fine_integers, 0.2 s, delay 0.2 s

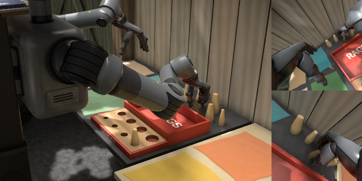R 684 36 60, 0 1 -100, 100 5 0, 39, tips 17 19 124, 26 75 125, 6 74 125, -13 40 67. L 511 261 257, 0 0 -100, -100 0 0, 96, tips 17 13 122, 29 -106 123, 6 -107 125, -18 -107 121. Base. Camera -249 -1027 722, 47 79 -40, 86 -51 0
68421,3607,5984,-21639,-22665,-91,3877,1686,1915,12393,2605,7457,12479,560,7428,12509,-1308,4002,6673,51087,26130,25725,22200,-22213,-4,9600,1695,1270,12194,2906,-10600,12348,560,-10692,12459,-1799,-10702,12099,0,0,0

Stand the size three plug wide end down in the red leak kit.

68420,3627,5649,-21647,-22670,-110,3616,1691,2218,12394,2550,7207,12479,560,7131,12508,-1310,4001,6683,51062,26131,25755,22197,-22221,-2,9600,1695,1270,12194,2906,-10600,12348,560,-10692,12459,-1799,-10702,12099,0,-1,0
